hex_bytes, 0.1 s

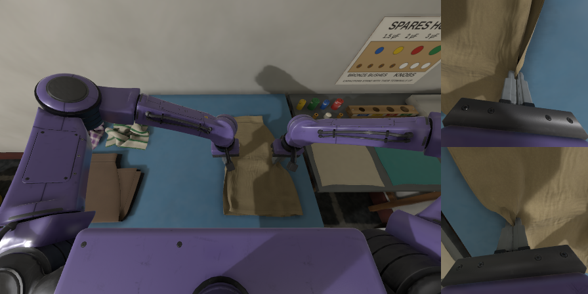R 227 591 280, -8 100 0, -100 -8 0, 5. L 26 590 280, 9 100 0, -100 9 0, 5. Base. Head 0 60. Camera 1434, 0 87 50, 100 0 0

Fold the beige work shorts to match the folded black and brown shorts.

7FD80578D800800800EDF8027F67947F680C800F1E800800800800800
